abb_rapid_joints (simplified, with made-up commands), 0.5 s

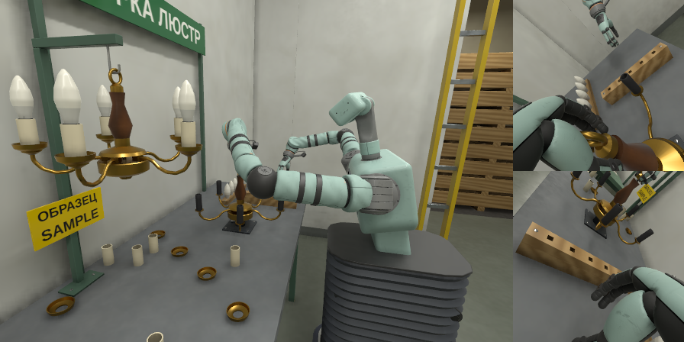R joints 75 111 -72 97 161 -70 -50, 462 -439 121, 0 0 -100, 50 87 0, 46, tips 13 10 105, 20 68 105, 5 68 106. L joints 100 40 -47 78 127 -97 12, 572 4 242, 0 1 -100, -22 98 1, 32, tips 13 -17 105, 20 -61 105, 5 -61 105. Torso joints 154. Base. Camera 246 972 498, 25 -94 -24, -96 -26 2
T_ROB_R: MoveAbsJ [74.6,110.5,-72.0,97.2,161.4,-69.6,-50.1], v10, fine, tool0;
T_ROB_R: g_MoveTo 46.1;
T_ROB_R: Set_thumb [12.5,9.8,104.6];
T_ROB_R: Set_index [19.9,68.4,105.3];
T_ROB_R: Set_middle [5.4,68.5,105.7];
T_ROB_L: MoveAbsJ [100.3,40.1,-47.3,77.8,127.2,-97.0,12.3], v10, fine, tool0;
T_ROB_L: g_MoveTo 31.5;
T_ROB_L: Set_thumb [13.2,-17.2,104.5];
T_ROB_L: Set_index [20.0,-61.4,105.4];
T_ROB_L: Set_middle [5.0,-61.2,105.2];
Set_torso [154.2];
Set_base [0.0,0.0,0.0];

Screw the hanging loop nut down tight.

T_ROB_R: MoveAbsJ [74.5,110.4,-72.1,97.0,161.4,-69.6,-50.2], v10, fine, tool0;
T_ROB_R: g_MoveTo 46.3;
T_ROB_R: Set_thumb [12.2,9.0,104.6];
T_ROB_R: Set_index [19.7,68.4,105.3];
T_ROB_L: MoveAbsJ [112.1,46.1,-65.9,94.3,104.7,-93.9,80.5], v150, fine, tool0;
T_ROB_L: g_MoveTo 31.8;
T_ROB_L: Set_thumb [12.4,-17.4,104.5];
T_ROB_L: Set_index [20.0,-62.0,105.4];
T_ROB_L: Set_middle [5.3,-61.3,105.2];
